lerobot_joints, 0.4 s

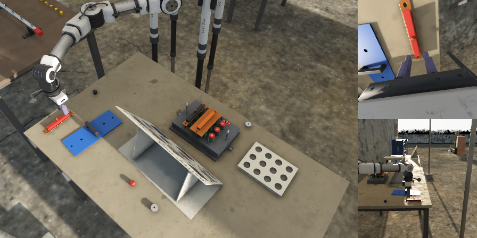R joints 48 90 -95 58 -87 86 24, 866 -216 854, -1 0 -100, -24 -97 0, 32. Torso joints 628. Base. Camera 1342 541 1839, -54 -22 -81, -42 91 3
{"j1.pos": 47.8, "j2.pos": 89.8, "j3.pos": -95.3, "j4.pos": 57.7, "j5.pos": -87.2, "j6.pos": 85.8, "j7.pos": 23.9, "grip.pos": 29, "t1.pos": 627.7, "forward.pos": 0.0, "left.pos": 0.0, "turn_left.pos": 0.0}

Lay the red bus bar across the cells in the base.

{"j1.pos": 46.7, "j2.pos": 88.3, "j3.pos": -96.0, "j4.pos": 56.1, "j5.pos": -88.0, "j6.pos": 84.3, "j7.pos": 23.3, "grip.pos": 29, "t1.pos": 627.7, "forward.pos": 0.1, "left.pos": 0.2, "turn_left.pos": 0.0}
